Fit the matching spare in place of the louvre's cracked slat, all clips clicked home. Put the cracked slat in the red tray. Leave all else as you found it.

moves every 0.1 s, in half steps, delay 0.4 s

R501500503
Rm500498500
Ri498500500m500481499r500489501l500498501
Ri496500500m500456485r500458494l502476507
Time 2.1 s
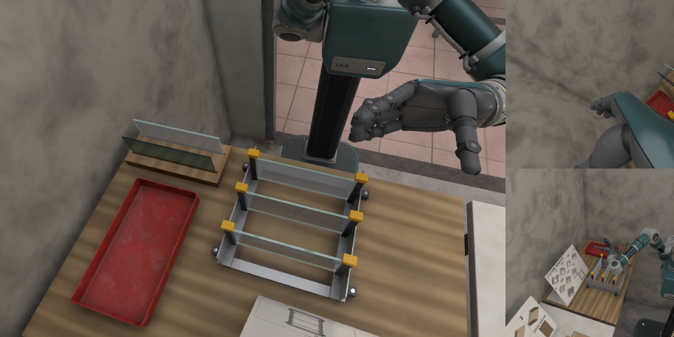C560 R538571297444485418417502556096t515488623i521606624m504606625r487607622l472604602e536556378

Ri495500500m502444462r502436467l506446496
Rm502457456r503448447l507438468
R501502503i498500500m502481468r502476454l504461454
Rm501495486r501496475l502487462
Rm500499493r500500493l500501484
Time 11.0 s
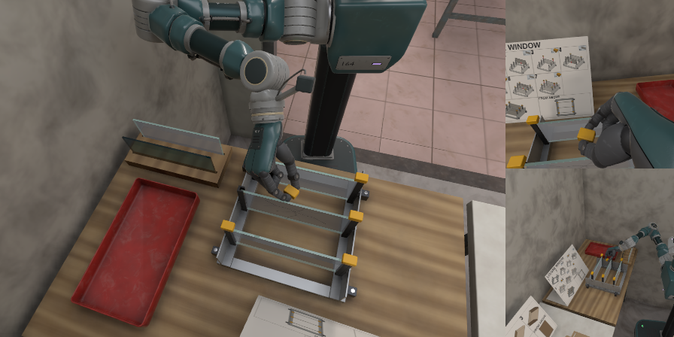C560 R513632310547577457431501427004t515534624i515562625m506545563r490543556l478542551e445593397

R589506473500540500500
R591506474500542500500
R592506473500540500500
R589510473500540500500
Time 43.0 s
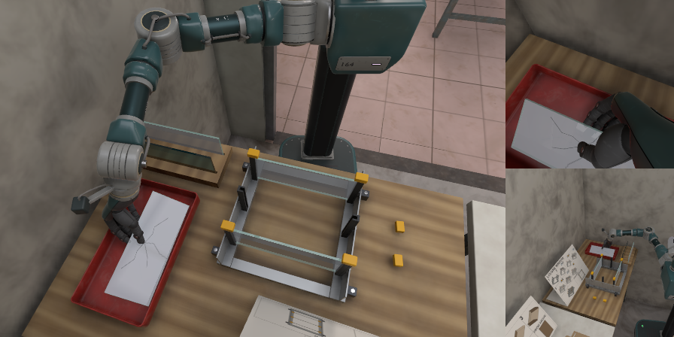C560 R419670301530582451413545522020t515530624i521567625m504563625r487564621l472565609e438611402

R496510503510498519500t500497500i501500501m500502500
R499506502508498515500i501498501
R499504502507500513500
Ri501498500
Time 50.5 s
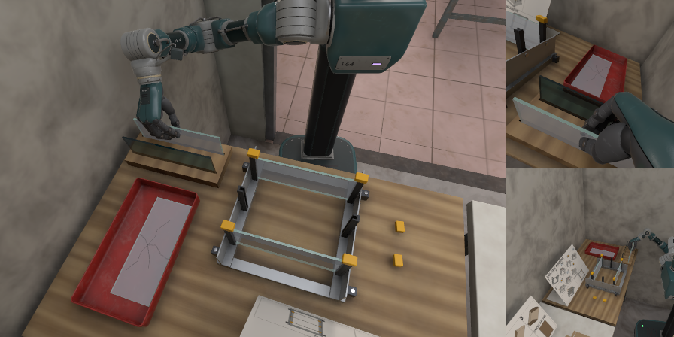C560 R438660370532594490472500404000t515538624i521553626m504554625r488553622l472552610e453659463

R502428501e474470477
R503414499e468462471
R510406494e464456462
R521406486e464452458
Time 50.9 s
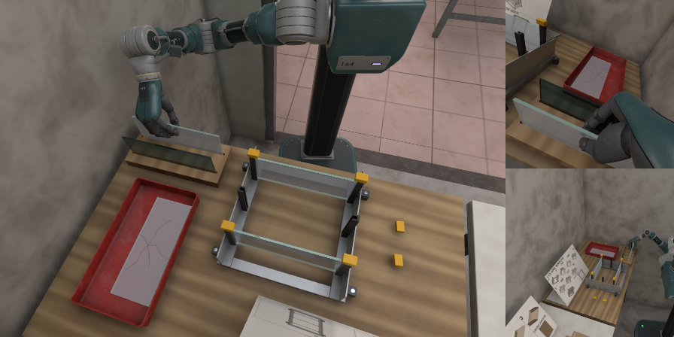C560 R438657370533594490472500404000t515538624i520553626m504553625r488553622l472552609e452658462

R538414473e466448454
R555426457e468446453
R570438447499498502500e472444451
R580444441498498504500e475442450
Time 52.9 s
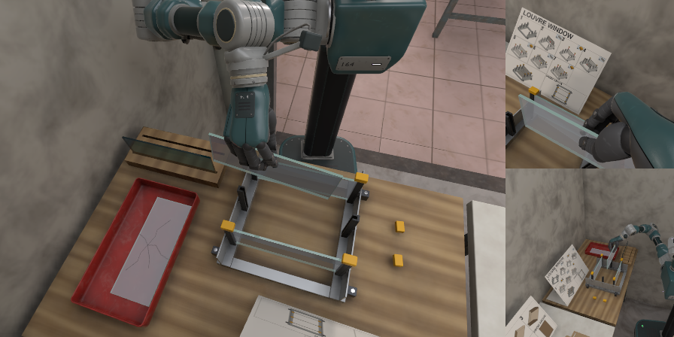C560 R502617319525596488474495404000t516539625i522554626m504553625r488552621l473551609e440600404

R504508500
Rl501499500
hold
hold
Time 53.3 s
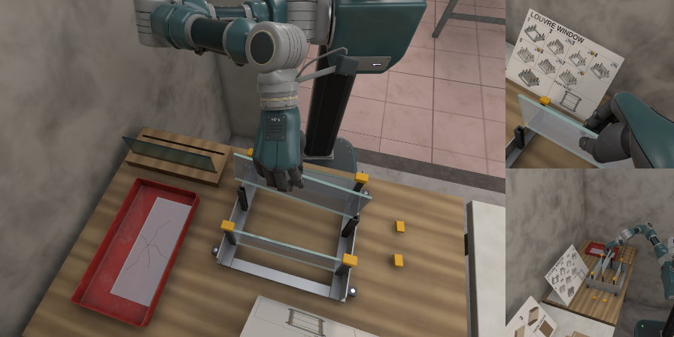C560 R511622311524596488473495404000t516538624i522554626m504553625r488552621l472551609e445596394

hold
hold
R503498504
hold
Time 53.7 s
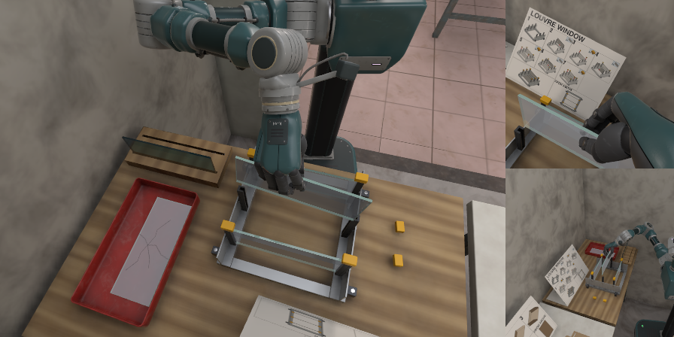C560 R512622311524596488473495404000t516538624i522554626m504553625r488552621l473551609e445596394

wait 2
R503500504498498499500
R503504504499496497500
R502508505500494496500
R503510504500494496500
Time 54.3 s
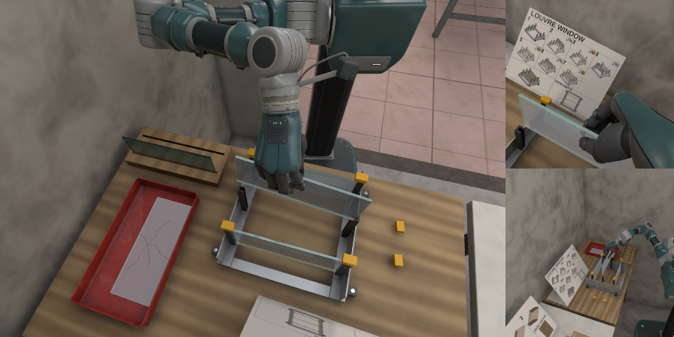C560 R512622311524596488473495404000t516538624i522554626m504553625r488552621l473550609e445596394

R503512504499494497500
R503512504499496497500
R504512502
R505510503
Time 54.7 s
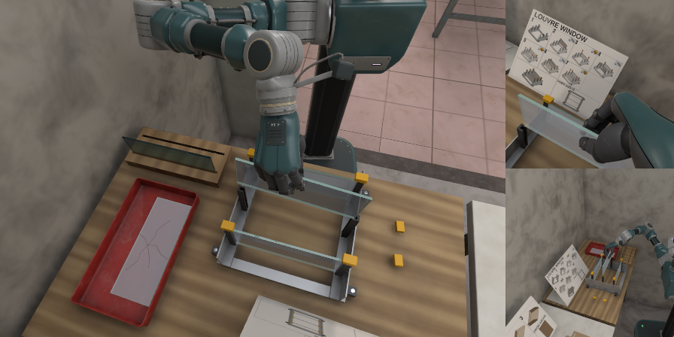C560 R512624312527596489477495403000t516538624i522554626m504553625r488552621l473550609e444598395

R508508502
R506504501t499515494l501499499
R504502500
R504500502
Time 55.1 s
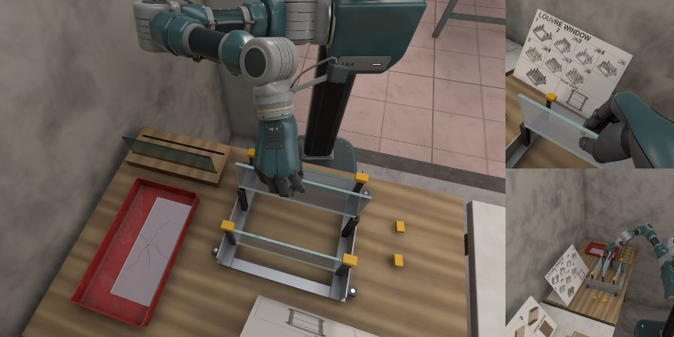C560 R512626312529595489478495402000t516538624i522554626m504553625r488552621l473550609e443600396

hold
hold
R502502501
R500506500499500497500
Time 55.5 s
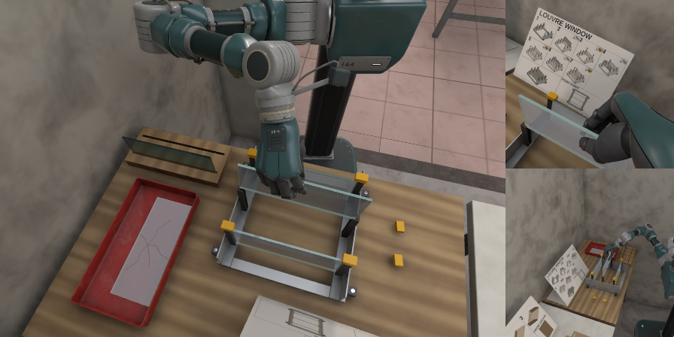C560 R513627312529595489478495402000t515538624i521554626m504553625r488552621l473550609e443600395

R499510502
R501510503501500498500m501498499l501500500
R503508504
R502506501
R501502503
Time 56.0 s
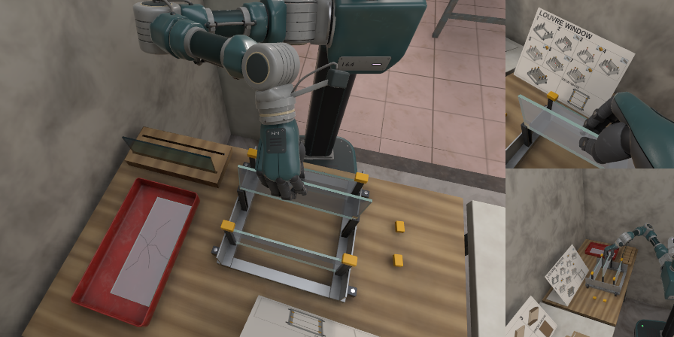C560 R513628311530595489478495403000t515538624i521554626m504553625r488552621l473550609e443600395

Rl499500500
hold
hold
R502504501498500499500
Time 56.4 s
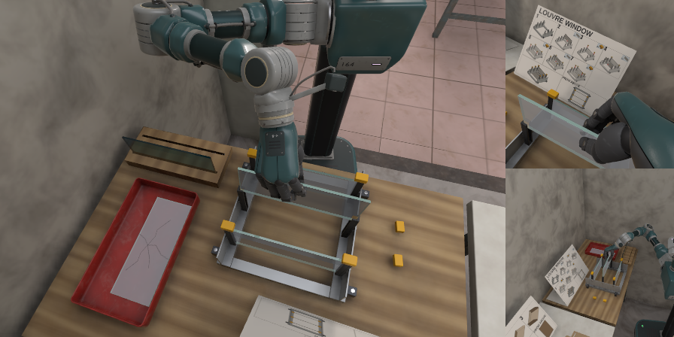C560 R513630311530595489478496402000t515538624i521554626m504553625r488552621l474551609e443601396

R501510503499500497500e498498508
R500522504
R498528504500500496500
R498540504498500495500
R498544504
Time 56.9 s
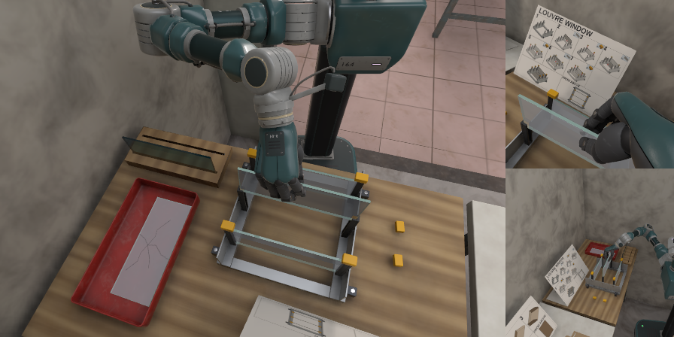C560 R513630311530595489478495402000t515538624i521554626m504553625r488552621l473551609e442602396

R500548504499500497500
R501550503
R501554503
R501554503
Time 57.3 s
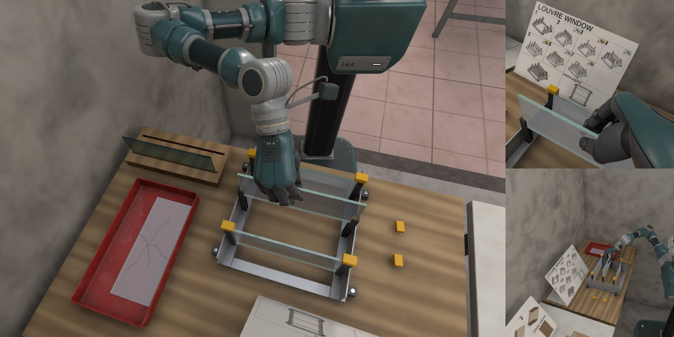C560 R512636312533594489478496403000t515538624i521554626m504553625r488552621l473551609e441604398

R501546503
R503534504
R503520504
R504512502
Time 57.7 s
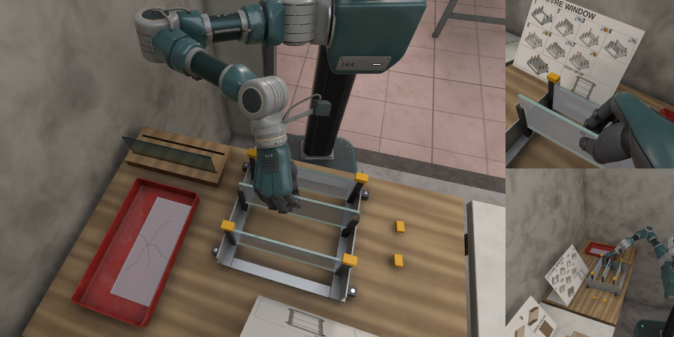C560 R512648312534593488478496403000t515538624i521554626m504553625r488552621l473551609e440609399

hold
hold
R501500503
hold
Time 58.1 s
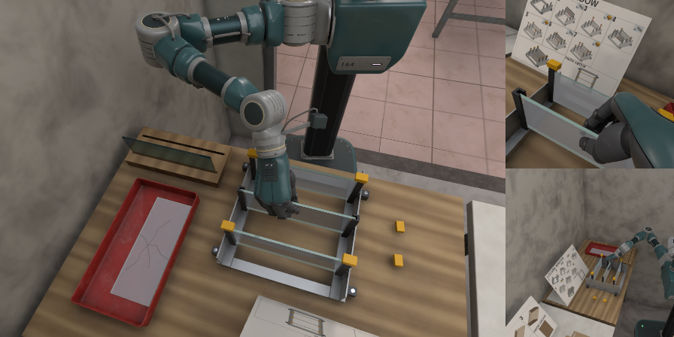C560 R512654312534593488478496403000t515538624i522554626m504553625r488552621l473551609e440611399

R501502503t500511496i499491496m500499499
Rt500504499i500497499m500499500
Rt500499500i500501500m500501500r500501500l500501500
Rt500499500i500501500m500501500r500502500l500502500
Rt500498500i500502500m500502500r500503500l500503500
Rt500498500i500502500m500503500r500503500l500503500
Rt499495500i500506500m500506500r500506500l500506500
Rt499496500i499506499r500506500l500508500
Rt500498500i499504499
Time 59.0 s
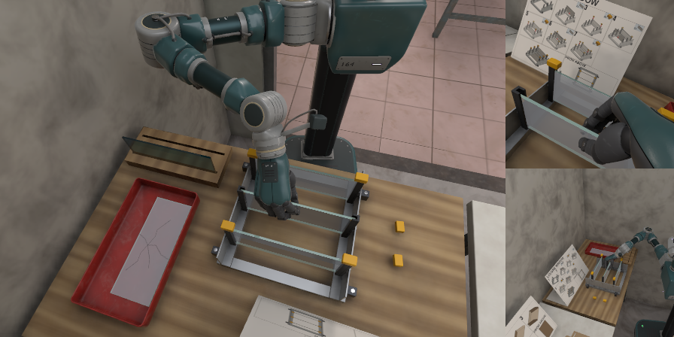C560 R512655312534593488478496403003t516537625i522556626m504555625r488553621l473552609e440611399

Ri500501499r500502501l500505500
Rt500499500i500501500m500502500r500503501l500505500
R504490502t500496500i500504500m500505500r500505500l500506500
R502478501
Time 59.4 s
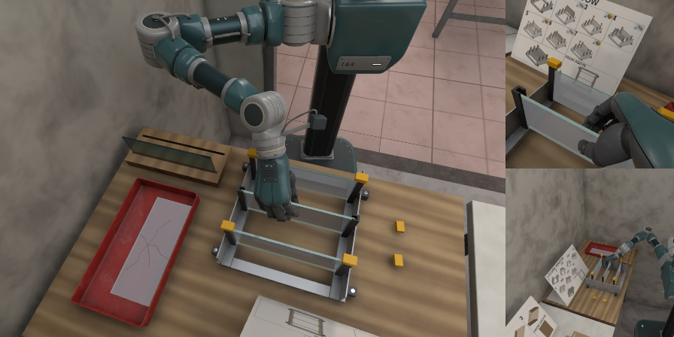C560 R512655312534593488478496403013t515532625i521561626m504560625r488560621l473559609e440611399

R499458502r500503500
R494444503e499482511
R485436508e497482519
R475438512e497486523
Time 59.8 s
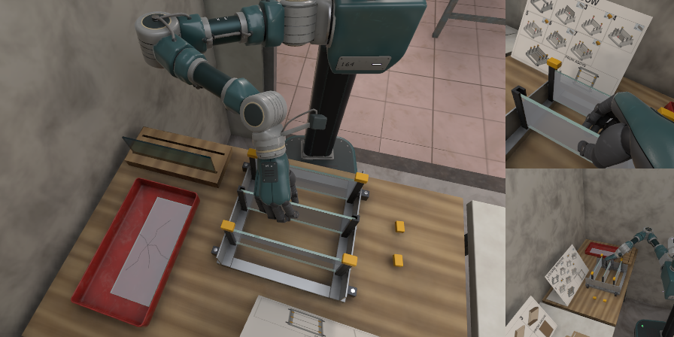C560 R512655312534593488478496403016t515531625i521562625m504562625r488563622l473565609e440611399

R476452510
R483468507
R493486505
hold
